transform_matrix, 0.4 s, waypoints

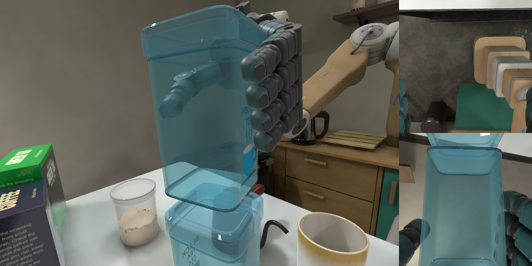R 754 -229 1189, 86 28 -43, -31 95 0, 90, tips 0 -62 181, 43 54 184, 14 54 184, -14 54 184, -43 54 184. L 284 338 1273, 0 0 -100, 0 -100 0, 156, tips 0 97 180, 43 -93 183, 14 -93 183, -14 -93 183, -43 -93 183. Camera 928 -54 1211, -62 -75 -23, -76 64 -7
right matrix: -0.407 -0.315 0.858 0.754 -0.137 0.949 0.284 -0.229 -0.903 -0.002 -0.429 1.189; gripper: 0.090; thumb: 0.000 -0.062 0.181; index: 0.043 0.054 0.184; middle: 0.014 0.054 0.184; ring: -0.014 0.054 0.184; little: -0.043 0.054 0.184
left matrix: 1.000 -0.001 -0.002 0.284 -0.001 -1.000 0.001 0.338 -0.002 -0.001 -1.000 1.273; gripper: 0.156; thumb: 0.000 0.097 0.180; index: 0.043 -0.093 0.183; middle: 0.014 -0.093 0.183; ring: -0.014 -0.093 0.183; little: -0.043 -0.093 0.183

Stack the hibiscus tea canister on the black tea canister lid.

right matrix: -0.409 -0.307 0.859 0.752 -0.134 0.952 0.276 -0.230 -0.903 -0.002 -0.431 1.170; gripper: 0.075; thumb: 0.000 -0.051 0.181; index: 0.043 0.049 0.184; middle: 0.014 0.050 0.184; ring: -0.014 0.050 0.184; little: -0.043 0.050 0.184
left matrix: 1.000 -0.001 -0.001 0.284 -0.001 -1.000 0.001 0.338 -0.001 -0.001 -1.000 1.273
